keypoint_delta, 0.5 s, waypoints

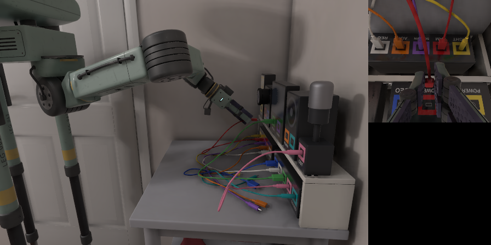R 219 218 841, 75 65 -8, 11 0 99, 12. Base. Camera 350, -1 26 97, 100 4 0

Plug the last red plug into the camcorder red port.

R507473501499502510497502486 B500500500
